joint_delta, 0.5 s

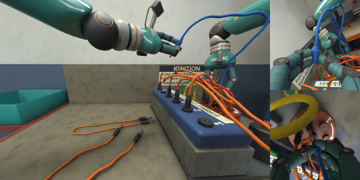R joints 105 67 -100 66 -60 92 -28, 521 -358 986, -24 8 -97, -70 -71 11, 2, tips 0 -9 143, 12 9 146, -12 10 147. L joints 112 43 -100 103 130 26 27, 522 -167 1144, 40 -92 -1, -74 -31 -60, 10, tips 0 14 145, 12 -12 147, -12 -12 147. Torso joints 469. Base. Head -4 13. Camera 201 -7 1070, 97 -7 -23, -7 -100 0

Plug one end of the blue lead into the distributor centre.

R511483493514459515314498t500519490i500482491m500480491 L483563509551462484508490t500486494i500511496m500512496 B500500500
